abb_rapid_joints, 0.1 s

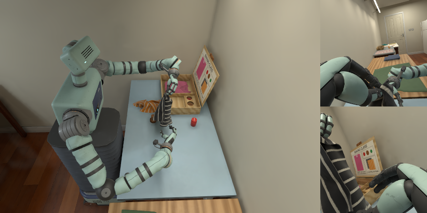R joints 30 44 -22 97 136 -54 17, 477 -104 218, -34 91 -26, 90 39 18, 43, tips 12 12 105, 18 67 105, 3 67 106. L joints 69 42 -30 86 142 -83 19, 486 28 377, -44 -54 -72, -45 83 -34, 0, tips 12 -38 103, 17 -46 105, 3 -40 104. Torso joints 258. Base. Camera 411 -762 1042, 3 72 -70, 100 -3 2
T_ROB_R: MoveAbsJ [29.9,44.3,-22.3,97.4,136.1,-54.1,17.2], vmax, fine, tool0;
T_ROB_R: g_MoveTo 42.9;
T_ROB_R: Set_thumb [12.2,11.5,104.6];
T_ROB_R: Set_index [18.0,67.1,105.3];
T_ROB_R: Set_middle [3.4,66.9,105.7];
T_ROB_L: MoveAbsJ [69.1,41.8,-30.1,86.1,142.4,-82.9,18.9], vmax, fine, tool0;
T_ROB_L: g_MoveTo 0.0;
T_ROB_L: Set_thumb [12.2,-37.7,103.0];
T_ROB_L: Set_index [17.2,-46.0,105.3];
T_ROB_L: Set_middle [3.1,-40.4,103.7];
Set_torso [257.5];
Set_base [0.0,0.0,0.0];

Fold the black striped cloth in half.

T_ROB_R: MoveAbsJ [30.9,44.0,-22.7,96.6,136.6,-54.9,17.4], vmax, fine, tool0;
T_ROB_R: g_MoveTo 43.3;
T_ROB_R: Set_thumb [12.3,11.3,104.6];
T_ROB_R: Set_index [18.0,66.6,105.4];
T_ROB_R: Set_middle [3.5,66.7,105.7];
T_ROB_L: MoveAbsJ [69.7,41.4,-30.3,85.1,143.4,-84.3,18.3], vmax, fine, tool0;
T_ROB_L: Set_thumb [14.4,-50.6,98.1];
T_ROB_L: Set_index [16.9,-35.1,100.8];
T_ROB_L: Set_middle [3.3,-39.0,103.0];
Set_base [0.0,-0.1,0.0];
